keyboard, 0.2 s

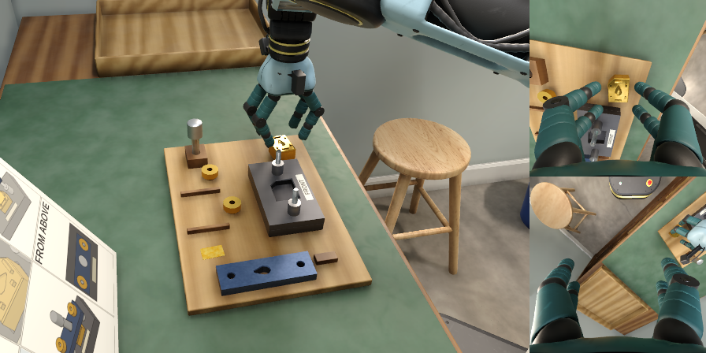R 139 219 936, 0 100 0, -47 0 -88, 112, tips 19 -66 131, 19 66 131, -19 66 131, -19 -66 131. L 49 471 707, 0 100 0, 92 0 39, 43, tips 19 30 131, 19 -30 131, -19 -30 131, -19 30 130. Camera 1334, 3 63 78, 100 -4 0

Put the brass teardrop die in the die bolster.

L> d1 f11
